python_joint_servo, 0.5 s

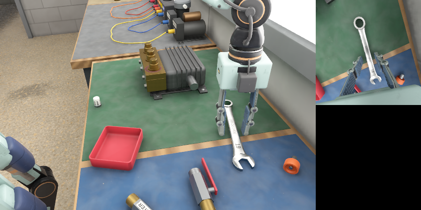R joints 17 73 -39 55 42 63 71, 576 -367 872, 0 0 -100, 83 -55 0, 44. Torso joints 430. Base. Camera 200 -681 1275, 39 71 -58, 86 -51 -6
arm.servo_j([0.297, 1.275, -0.681, 0.965, 0.735, 1.108, 1.246])
arm.gripper.move(0.044)
torso.move(0.430)
base.move(0.000, 0.000, 0.000)

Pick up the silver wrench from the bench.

arm.servo_j([0.301, 1.280, -0.678, 0.962, 0.736, 1.106, 1.244])
arm.gripper.move(0.000)
